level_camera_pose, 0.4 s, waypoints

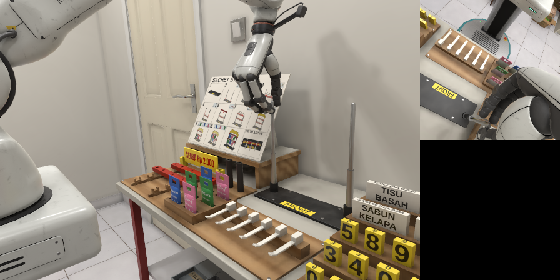R 170 106 869, 36 91 22, -77 42 -48, 15, tips 21 48 176, 34 84 178, 9 85 177, -14 58 88, -31 56 79. Base. Camera 376, -1 22 97, 100 7 0
R543526467536591522423542452015t500500500i500500500m500500500r500500500l500500500 B500500500

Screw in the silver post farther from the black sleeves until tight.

R543526467535591523424542450019t500499500i499503500m500502501r500500505l501500504
